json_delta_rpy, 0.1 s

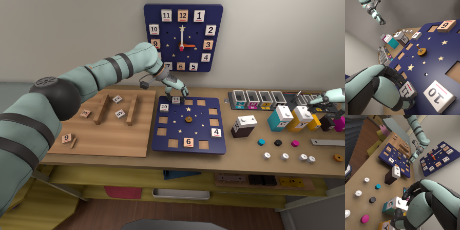R 467 -413 153, 0 0 -100, 41 91 0, 13, tips 14 22 91, 15 57 91, 5 37 62. L 599 14 62, -1 -2 -100, 4 100 -2, 31, tips 13 -18 105, 18 -62 105, 3 -61 105. Base. Head 3 44. Camera 152 2 540, 61 4 -79, 5 -100 -1

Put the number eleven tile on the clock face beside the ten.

{"left": {"grip": 0.45, "thumb": {"thumb_x": 0.0, "thumb_y": 0.9, "thumb_z": 0.0}}}
